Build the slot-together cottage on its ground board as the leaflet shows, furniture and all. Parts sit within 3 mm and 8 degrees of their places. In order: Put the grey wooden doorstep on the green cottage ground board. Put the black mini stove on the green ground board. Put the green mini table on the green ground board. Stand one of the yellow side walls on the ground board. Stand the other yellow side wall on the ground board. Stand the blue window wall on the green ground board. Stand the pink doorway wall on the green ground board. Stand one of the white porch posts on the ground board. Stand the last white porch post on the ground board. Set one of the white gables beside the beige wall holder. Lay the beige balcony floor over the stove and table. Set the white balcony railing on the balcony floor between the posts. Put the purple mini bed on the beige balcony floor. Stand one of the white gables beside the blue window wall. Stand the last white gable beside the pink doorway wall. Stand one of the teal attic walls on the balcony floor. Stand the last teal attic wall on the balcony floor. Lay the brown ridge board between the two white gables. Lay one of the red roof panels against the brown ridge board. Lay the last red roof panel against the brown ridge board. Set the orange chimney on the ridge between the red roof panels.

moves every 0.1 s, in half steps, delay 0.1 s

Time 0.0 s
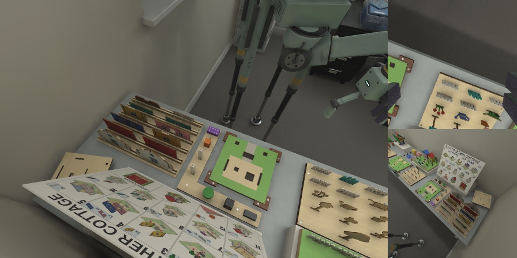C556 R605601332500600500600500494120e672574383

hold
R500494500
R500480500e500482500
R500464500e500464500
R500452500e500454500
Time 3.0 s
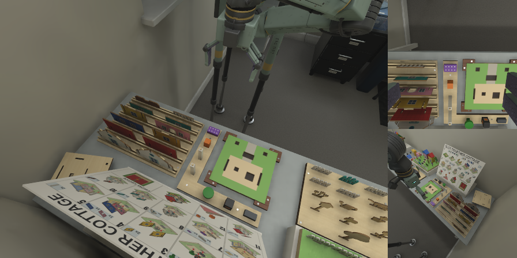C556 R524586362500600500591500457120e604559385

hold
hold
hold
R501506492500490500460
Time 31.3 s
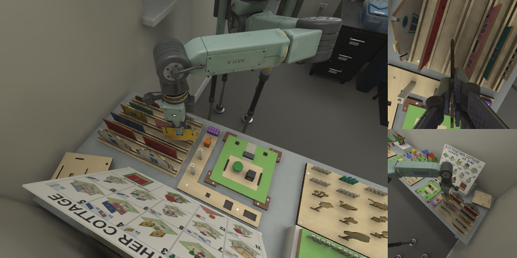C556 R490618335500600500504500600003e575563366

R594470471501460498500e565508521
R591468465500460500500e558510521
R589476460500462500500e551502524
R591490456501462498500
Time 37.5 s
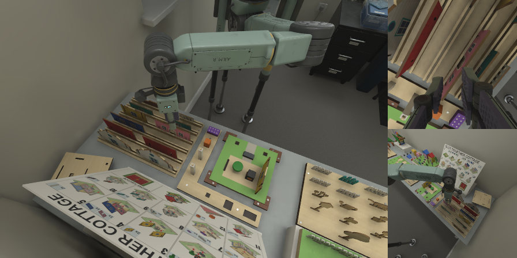C556 R476621347500600501496499600024e562566362

R405500555500538500500
R406500553500536500500
R406502551499536502500
R408504552499536502500
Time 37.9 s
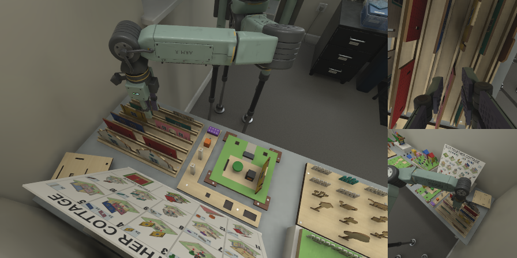C556 R455621358501600500523499597024e543567361

R425506543500530500500
R442506533502524501500
R465510516501514503500
R487516506499506502500
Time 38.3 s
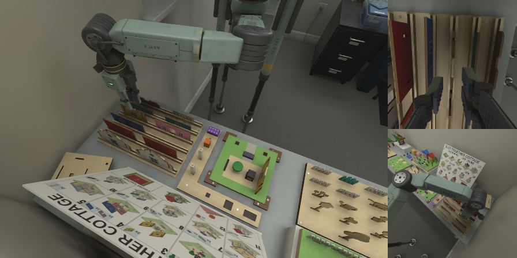C556 R441622366501600501542499591024e530569362

R497518503
hold
hold
hold
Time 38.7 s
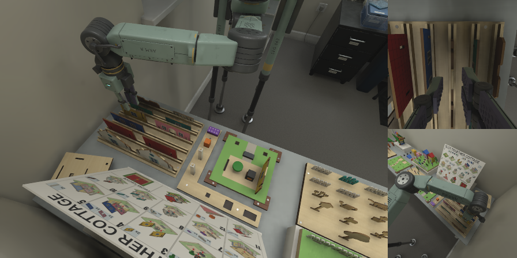C556 R440625367501600500543500590024e530570362

R503510499
R503522497
R503534499
R500538500
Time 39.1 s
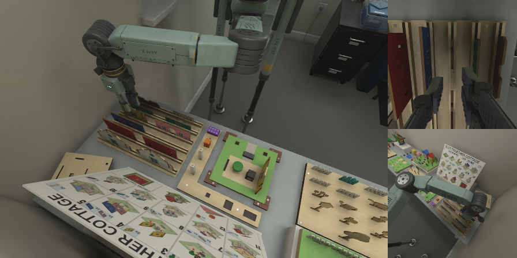C556 R440628366500600500543500590024e530572361

R500532500
R500522500
R500510500
hold
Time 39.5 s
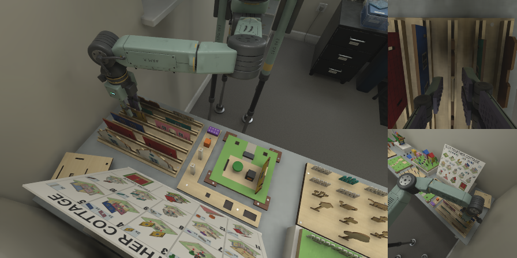C556 R440634366500600500543500590024e530574360

hold
R500500500499500502476
hold
hold
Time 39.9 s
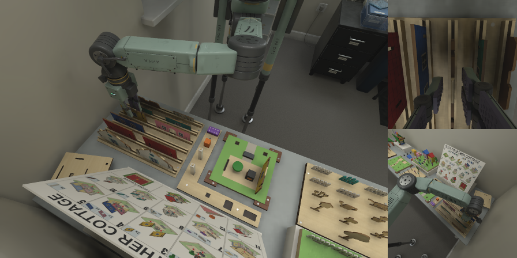C556 R440634366500600500543500590020e531574360

hold
hold
hold
hold
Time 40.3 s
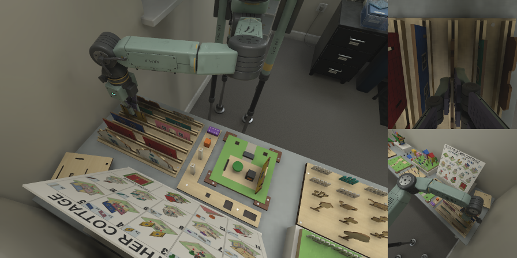C556 R440634366500600500543500590003e531574360

hold
hold
hold
R500496500
